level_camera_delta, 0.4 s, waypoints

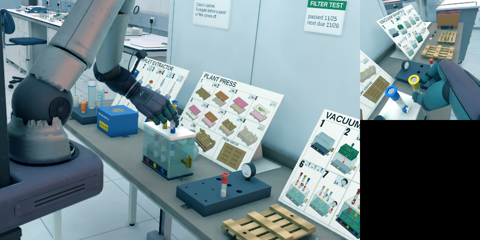R 0 356 1178, 54 71 46, 65 0 -76, 2, tips 15 34 124, 16 59 125, 7 45 63, -10 43 55, -22 42 50. Base. Camera 1340, 2 29 96, 100 -7 0

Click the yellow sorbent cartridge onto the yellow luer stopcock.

R469475572500496500498t501516494i502485494m500500500r500500500l500500500 B500500500
